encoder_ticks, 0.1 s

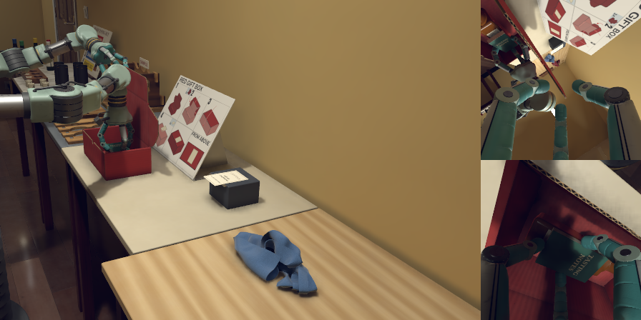R joints 87 9 -82 60 -136 116 101, 614 -53 77, 1 0 -100, -1 100 0, 59, tips 0 -34 145, 35 20 146, -34 19 146. L joints 84 34 -53 52 -84 89 0, 689 166 303, 27 -89 -36, 96 25 10, 37, tips 0 26 147, 23 -13 147, -23 -13 147. Torso joints 286. Base. Camera 169 -1548 635, 49 79 -36, 86 -51 5
3039,2155,1115,2730,503,3372,3194,59,0,-34,145,35,20,146,-34,19,146,3009,2432,1446,2637,1092,3062,2047,37,0,26,147,23,-13,147,-23,-13,147,286,0,0,2048

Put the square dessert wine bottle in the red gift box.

3026,2156,1115,2731,499,3360,3199,44,0,-31,145,15,16,141,-14,16,141,3009,2432,1446,2637,1092,3062,2047,37,0,27,147,23,-13,147,-22,-13,147,286,0,0,2048
